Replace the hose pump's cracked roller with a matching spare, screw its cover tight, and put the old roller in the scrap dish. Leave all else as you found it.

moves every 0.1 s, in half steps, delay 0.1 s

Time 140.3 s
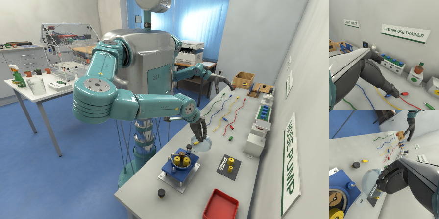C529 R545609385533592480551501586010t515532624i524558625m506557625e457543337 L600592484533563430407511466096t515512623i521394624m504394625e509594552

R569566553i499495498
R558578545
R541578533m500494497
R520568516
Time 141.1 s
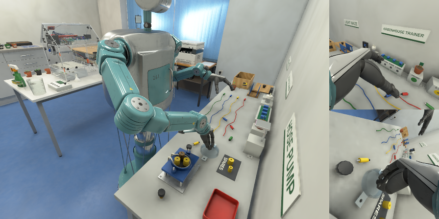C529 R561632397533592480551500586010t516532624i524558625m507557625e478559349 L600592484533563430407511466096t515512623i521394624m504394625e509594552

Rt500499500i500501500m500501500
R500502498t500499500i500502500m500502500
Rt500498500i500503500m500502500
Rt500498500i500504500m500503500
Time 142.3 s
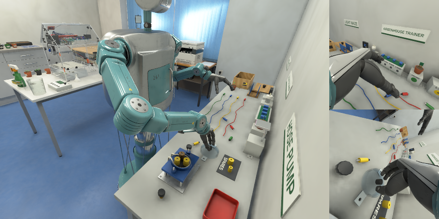C529 R561630397534592479552500585033t515524624i524575625m507570626e478560349 L600592484533563430407511466096t515512623i521394624m504394625e509594552

R463434474514522505500i500496500
R438446457521538509500
R421462445526548514500i500498500
R413474439527554516500i500499500
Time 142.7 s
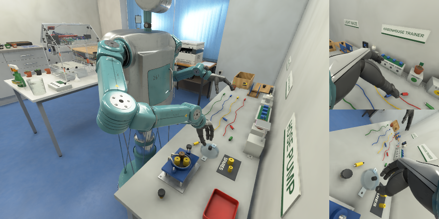C529 R551619390525595484568494573032t515524624i524571626m507571626e468554343 L600592484533563429406511466096t515512623i521394624m504394625e509594553

R413478437525558517500
R411486439523558519500
R413494441519556520500
R428500450514546517500
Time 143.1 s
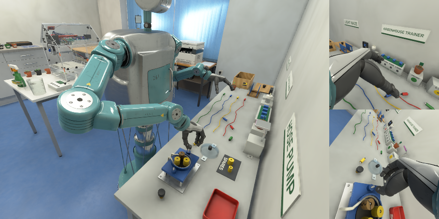C529 R531615378509599495592494538032t515524624i524571626m507571626e445552339 L600592484533563429406511466096t515512623i521394624m504394625e509594553

R448500463510536514500
R472500480504520509500
hold
R500500500500500500500
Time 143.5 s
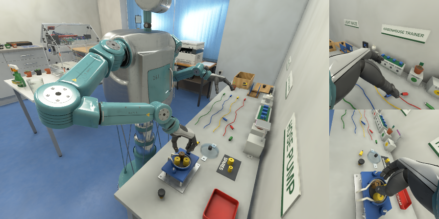C529 R522614372500600500599500517032t515524624i524571626m507571626e434548339 L600592484533563430406511466096t515512623i521394624m504394625e509594553

hold
R500500500
R500508500
R500522498
R498530499t500504500i500494500m500494500
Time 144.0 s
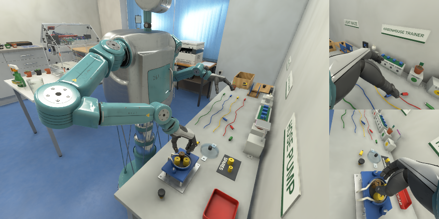C529 R522615372500600500598500517032t515524624i524571626m507571626e434548339 L600592484533563430407511466096t515512623i521394624m504394625e509594552

R498530500
R500522500t500504500i500494500m500494500
Rt500504500i500494500m500494500
R500502500t500504500i500494500m500494500
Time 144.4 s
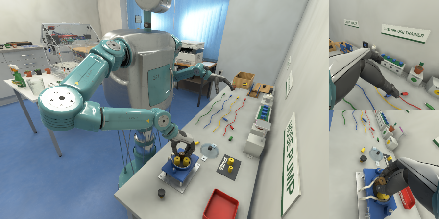C529 R521621372500600500598500517022t515527624i524564626m507564626e434551339 L600592484533563430407511466096t515512623i521394624m504394625e509594552

Rt500504500i500498499m500494499
Rt500501500i500497499m500498499
Rt501506498i499495498m500496498
Rt501511497i499493498m499494497
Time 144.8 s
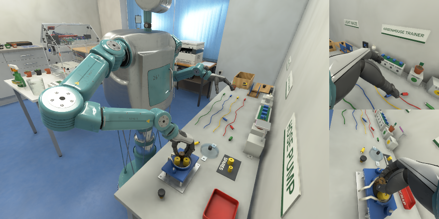C529 R522621372500600500598500518018t515529625i524562626m507562626e434551339 L600592484533563430407511466096t515512623i521394624m504394625e509594552

Rt501509497m499495497
Rt501509497m499495497
R498496500m500495498
R500482500
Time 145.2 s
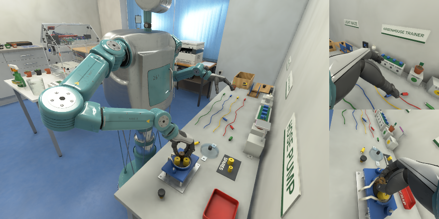C529 R522621372500600500598500518016t515530624i524562625m506561625e434551339 L600592484533563430407511466096t515512623i521394624m504394625e509594552

R500466500e499478494
R498454500t500510498i499493498m500494498
R501452496
R518460473497500495500m500495498
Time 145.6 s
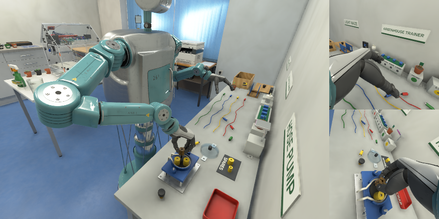C529 R521614372500600500598500518016t515530624i524561625m506561625e434548339 L600592484533563430407511466096t515512623i521394624m504394625e509594553

R534476446491500490500t501508498i499495499m500497499
R548500427488498484500
R554520419486498483500
R556532416485498481500t501509497m500496498
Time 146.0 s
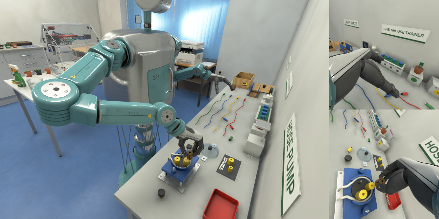C529 R529611360508599493598493518016t515529624i524561626m507561625e434546338 L600592484533563430407511466096t515512623i521394624m504394625e509594552

R554534417485500481500t501511497i499494498
R554536417486500483500t501512497m499495498
R554536417486498483500i498493498
R554536417485498481500t501512497e546514503
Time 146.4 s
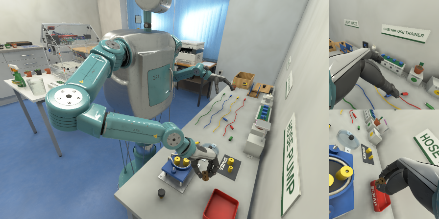C529 R541618342520596483596483520016t515530624i524561626m506561625e440550338 L600592484533563430407511466096t515512623i521394624m504394625e509594553

R550534420486500483500e552512504
R544528434486500485500e550502502
R531522451489500490500e546496501
R518510471494500493500e529494499
